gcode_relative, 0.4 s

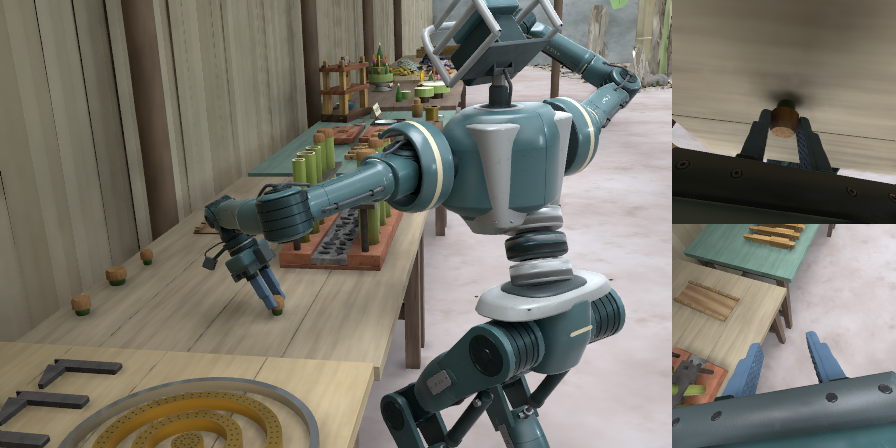R 483 -427 1138, 70 -20 -68, -21 -98 6, 50. L 196 463 773, -40 -29 -87, 59 -81 0, 30. Base. Camera -1023 1050 1350, 81 -50 -30, -53 -84 -5

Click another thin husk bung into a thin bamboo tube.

T2 G91 G1 X12.1 Y-18.3 Z37.0 A-0.2 B0.0 C0.3 S0.0
